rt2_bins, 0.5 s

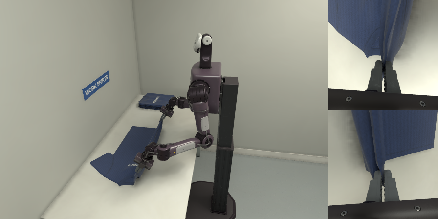R 418 -245 911, 51 0 -86, 86 1 51, 4. L 418 391 911, 50 0 -86, -86 -1 -50, 4. Base. Camera -30 1402 1909, 22 -86 -47, -97 -23 -4

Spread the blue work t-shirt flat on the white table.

0 94 128 88 128 122 127 255 94 128 88 128 122 127 250 128 128 128
